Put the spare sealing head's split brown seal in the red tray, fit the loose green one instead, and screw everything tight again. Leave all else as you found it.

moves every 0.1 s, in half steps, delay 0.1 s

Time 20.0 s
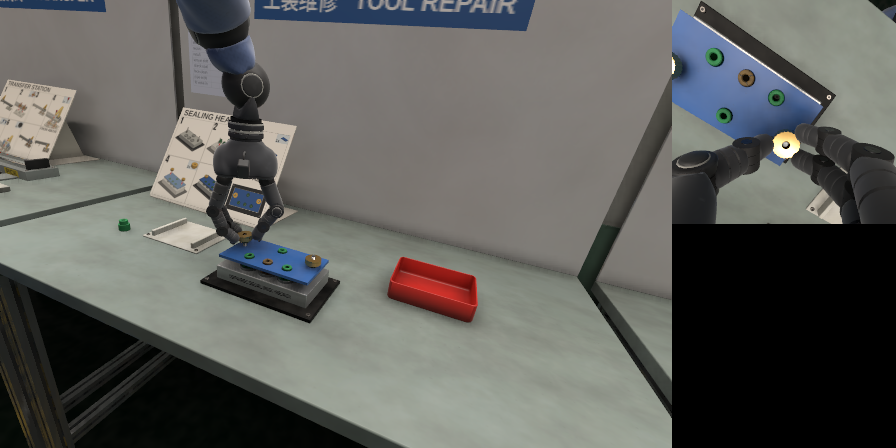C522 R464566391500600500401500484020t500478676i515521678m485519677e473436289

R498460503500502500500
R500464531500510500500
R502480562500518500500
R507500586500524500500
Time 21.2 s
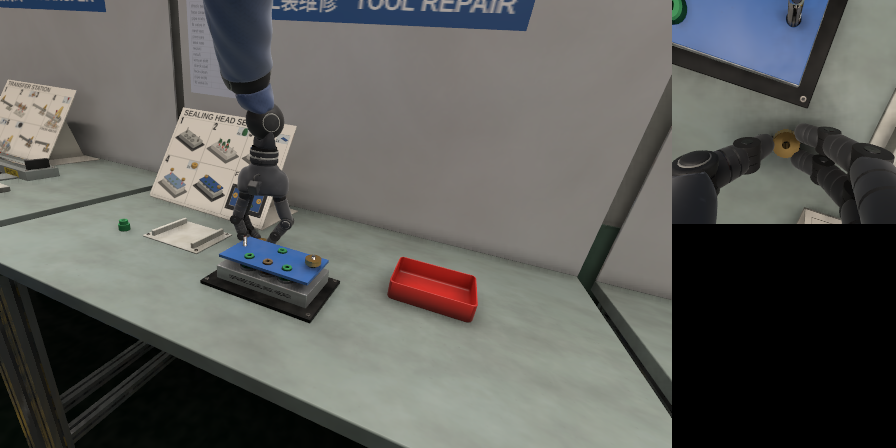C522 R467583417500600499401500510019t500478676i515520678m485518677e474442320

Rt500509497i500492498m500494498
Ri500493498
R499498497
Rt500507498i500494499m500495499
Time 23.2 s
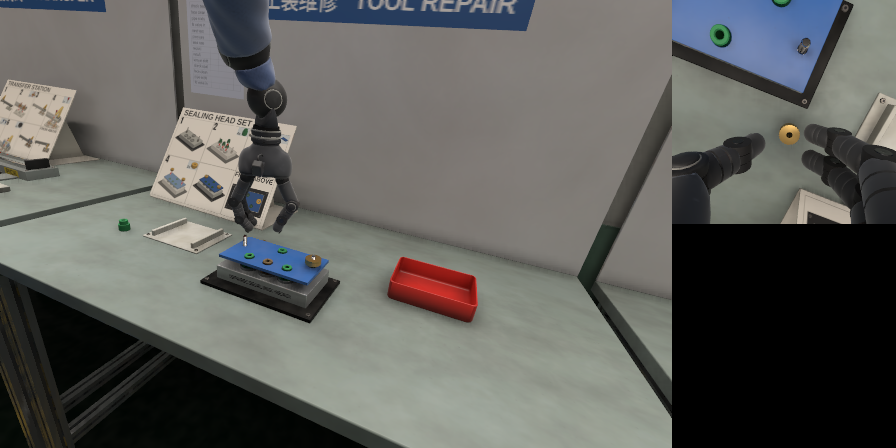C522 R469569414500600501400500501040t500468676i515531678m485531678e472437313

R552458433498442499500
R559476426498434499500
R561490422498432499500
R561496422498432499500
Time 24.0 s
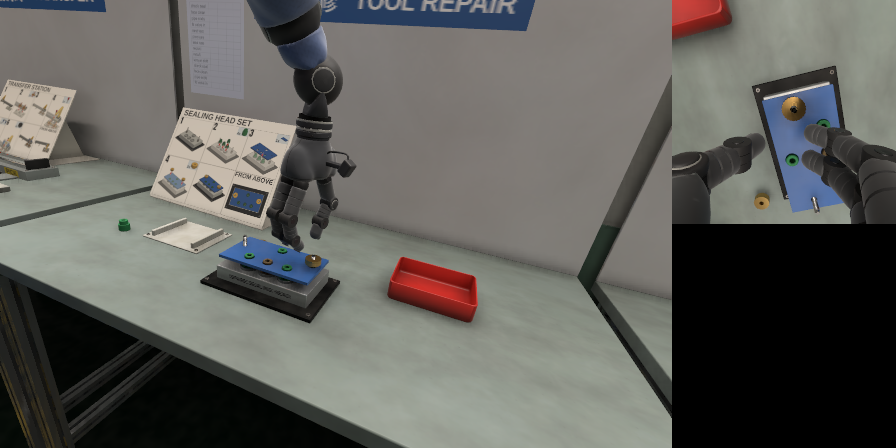C522 R495562383499600501443500418040t500468676i515531678m485531678e466429284

R521518473498476499500
R505528491
R498526499499500497500
R497518498
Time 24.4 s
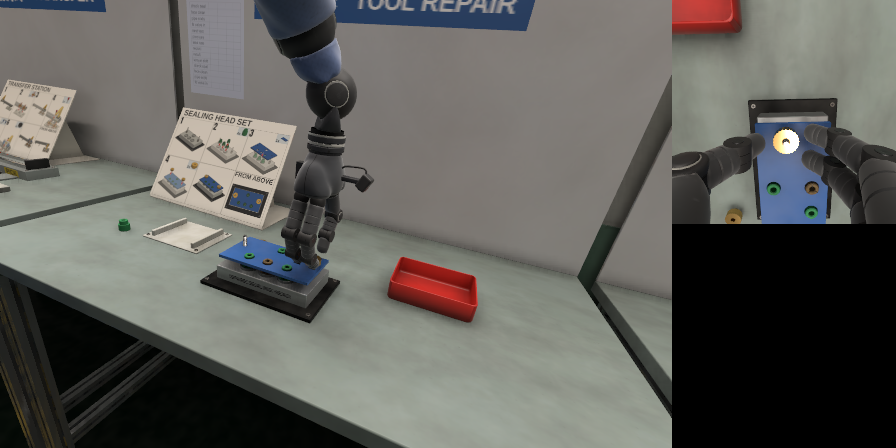C522 R499567378499600500457500410040t500468676i515531678m485531678e466429282

R497506498
hold
hold
hold
Rt500508500i500492500m500492500
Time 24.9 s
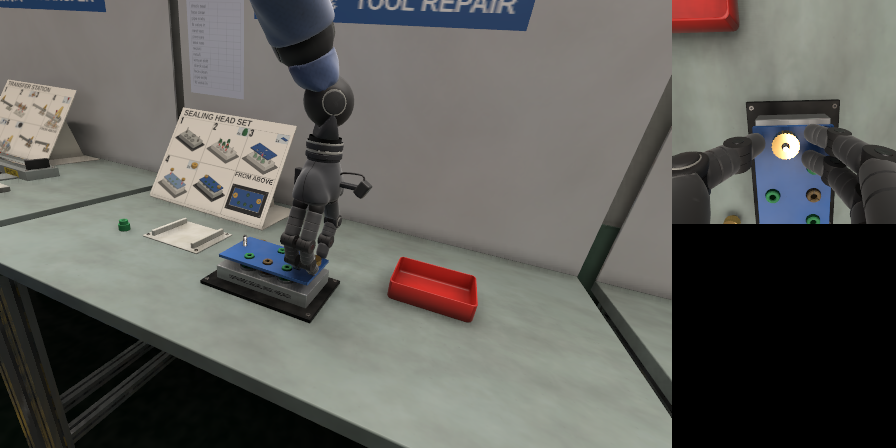C522 R499569378500600500457500410040t500468676i515531678m485531678e467430282

R497496498t500512500i500489500m500489500
Ri500489500m500489500
Rt500511500i500488500m500489500
Rt500502498i500500499m500500499
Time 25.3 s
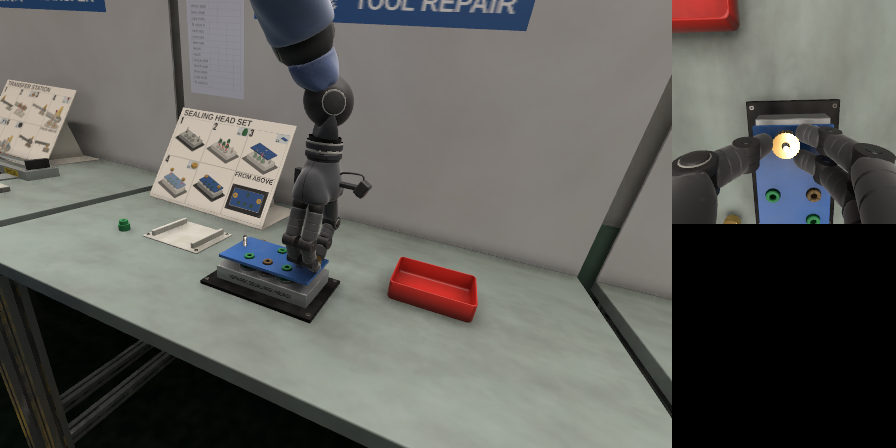C522 R499569378500600500457500410022t500477677i515521678m485521678e467430282

Rt500514494i500492496m500492496
Rt500525487i500483492m500483492
Rt500530485i500479491m500479491
R497496498500490500500
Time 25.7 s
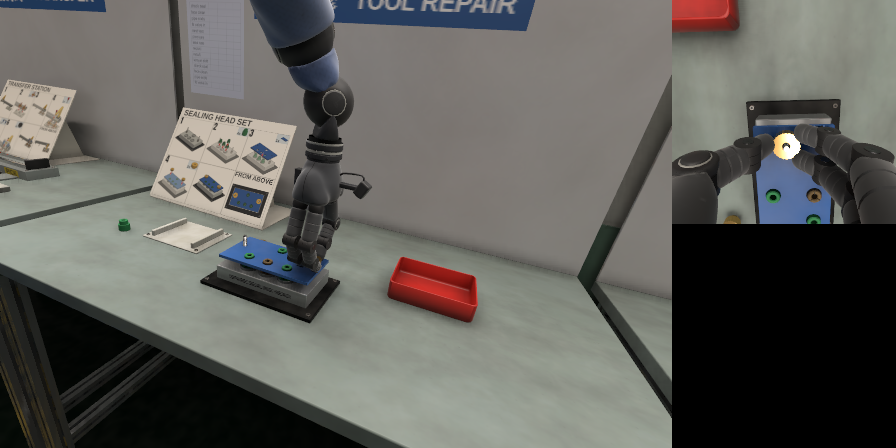C522 R499569378500600500457500410018t500479676i515520677m485520677e467430282

R496496495500472500500t500530486i500478491m500478492
R496494495500448500500
R496496495500426500500m500479492
R498496496500412500500
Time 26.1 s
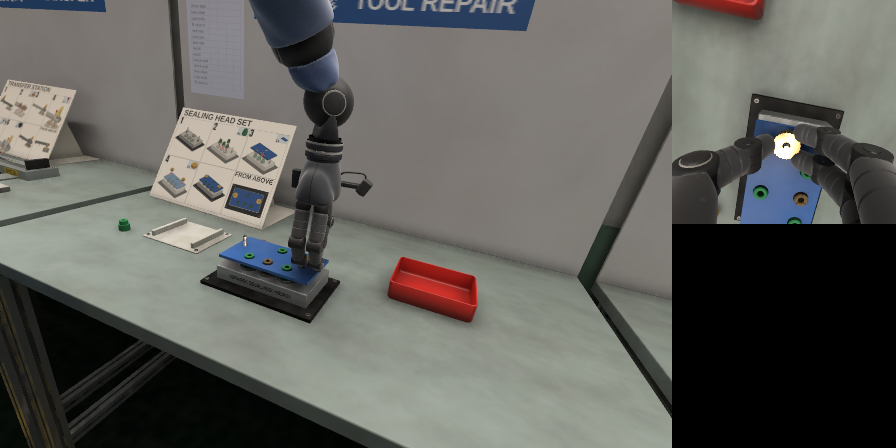C522 R499569378500600500484500401017t500479676i515519677m485518677e466428284

R497496498500406500500
R497496498501418498500e490490517
R499496497501438498500e516516493
R499496497500462500500e529530483
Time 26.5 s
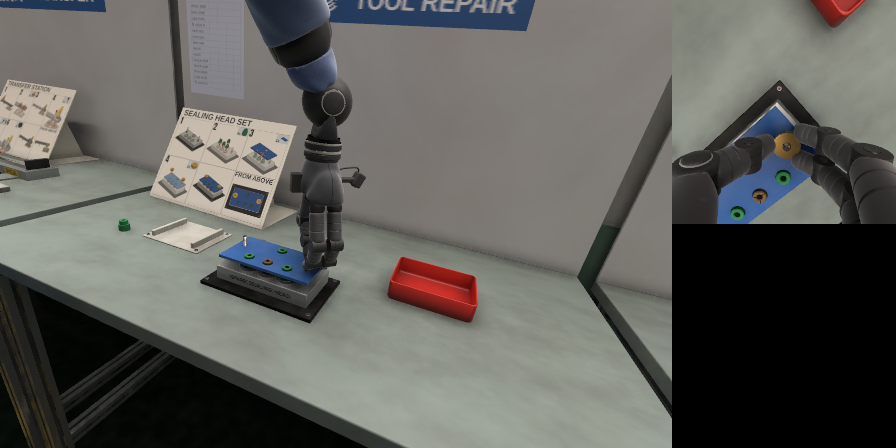C522 R499569378500600500546500411017t500480676i515519677m485519677e461423288

R501496498500484500500
hold
hold
Rt500523490i500483494m500484494
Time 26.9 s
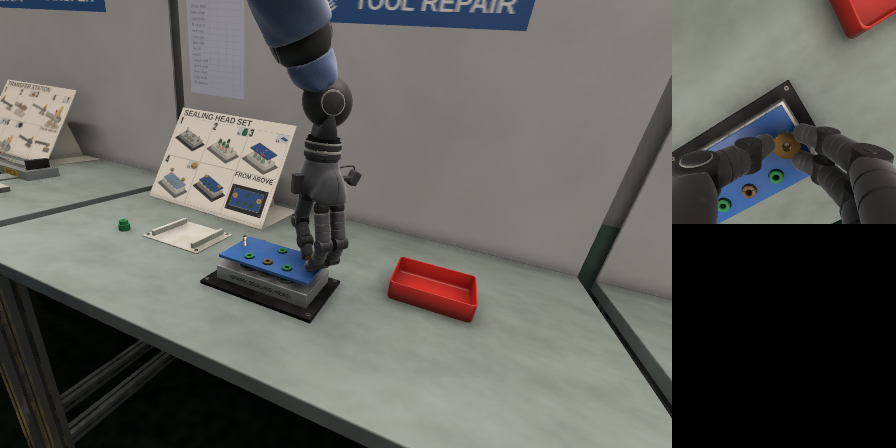C522 R499569378500600500556500417017t500480676i515519677m485519677e464426285

Rt500508497i500494498m500494498
Rt500499500i500501500m500501500
Rt500498500i500502500m500502500
Rt500497500i500503500m500503500
Rt500497500i500504500m500504500
Rt500490500i500510500m500511500
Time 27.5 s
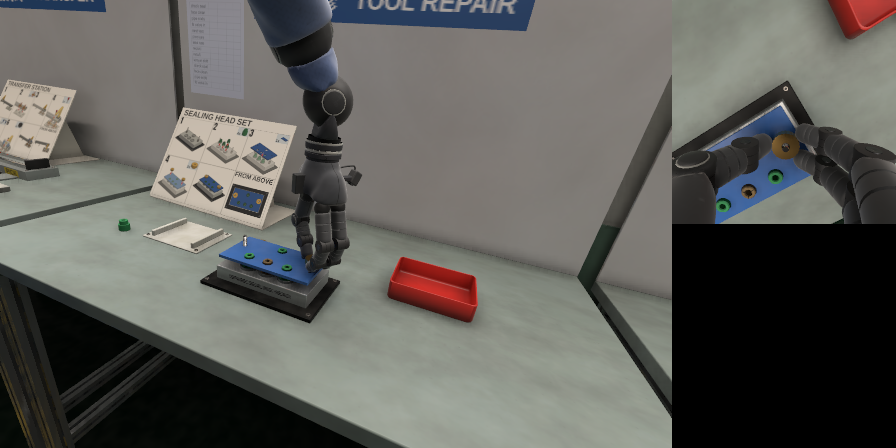C522 R499569378500600500556500417024t500476676i515522677m485522677e464426285

Rt500489500
Rt500489500i500507501
Rt500496500
R499496497t500501500
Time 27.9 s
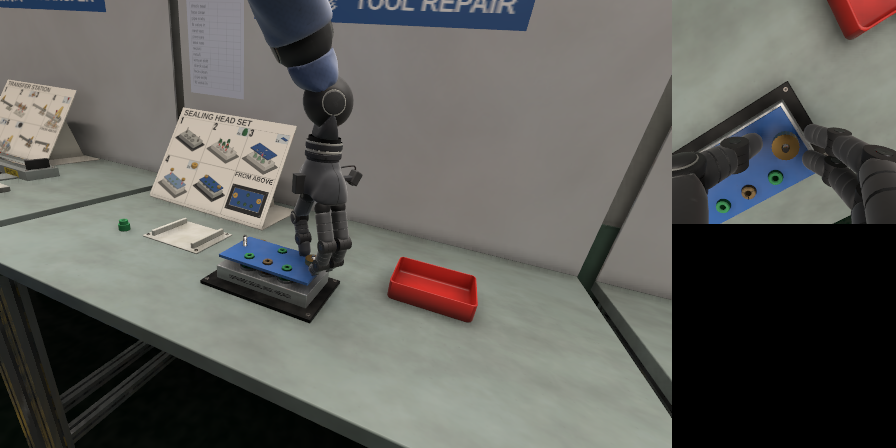C522 R499569378500600500556500417044t500464676i515531678m485532678e464426285

R513496487i500501500
R523494477
R506496466
R483496455
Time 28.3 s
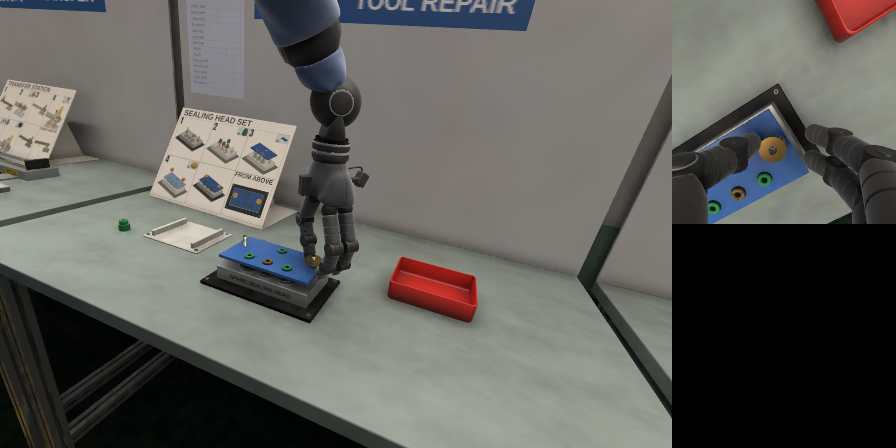C522 R502568375500600500556500417048t500461677i515532678m485532678e464426284

R481498446t500508499e507518446
R497498447t500512499e521534442
R518500462t500514498e517526468
R530498485t500511498
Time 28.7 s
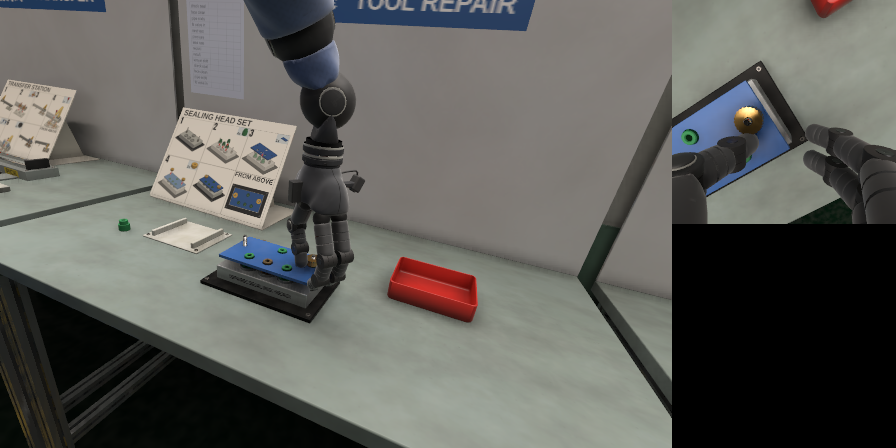C522 R500568365500600501556501417045t500464677i515532678m485532678e465429272

R533496511t500504499
R532496529t500498500
R522496541t500494501
R510498546t500490502
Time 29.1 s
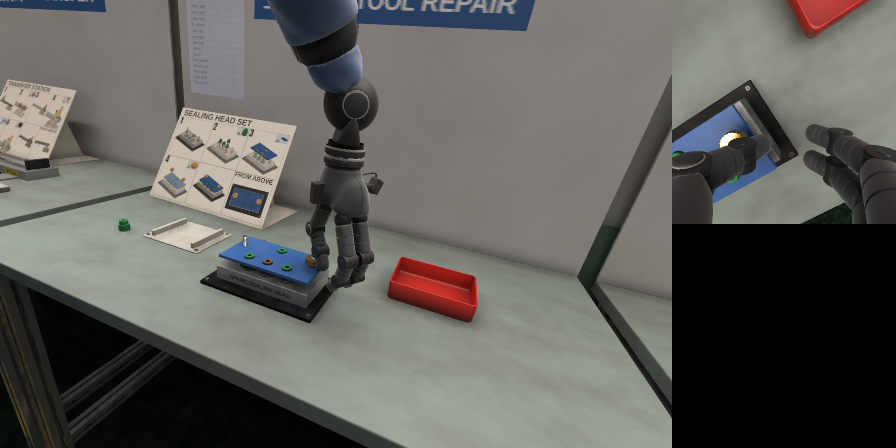C522 R508568368500600500556500417035t500475674i515532678m485532678e467431275

R491498541t500487503
R473498528t500486504
R460496504t500488503
R454496479t500492502
